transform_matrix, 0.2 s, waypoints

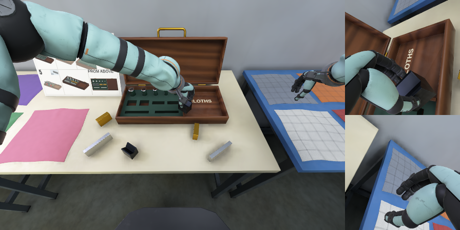R 518 -453 182, 1 0 -100, 94 -34 1, 32, tips 13 17 105, 18 62 105, 4 62 105. L 535 -55 119, 0 0 -100, -73 68 0, 31, tips 13 -17 105, 18 -60 105, 3 -61 105. Base. Head 0 43. Camera 145 -3 516, 63 0 -78, 0 -100 0
right matrix: 0.340 0.940 0.005 0.518 0.940 -0.340 -0.002 -0.453 0.000 0.006 -1.000 0.182; gripper: 0.032; thumb: 0.013 0.017 0.105; index: 0.018 0.062 0.105; middle: 0.004 0.062 0.105
left matrix: -0.680 -0.733 -0.002 0.535 -0.733 0.680 -0.002 -0.055 0.002 0.000 -1.000 0.119; gripper: 0.031; thumb: 0.013 -0.017 0.105; index: 0.018 -0.060 0.105; middle: 0.003 -0.061 0.105
base: 0.000 0.000 0.000
head: -0.001 0.751

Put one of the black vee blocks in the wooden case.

right index: 0.018 0.061 0.105
left matrix: -0.565 -0.825 -0.003 0.551 -0.825 0.565 0.008 -0.019 -0.004 0.007 -1.000 0.120; gripper: 0.016; thumb: 0.015 -0.039 0.098; index: 0.017 -0.046 0.102; middle: 0.004 -0.054 0.103
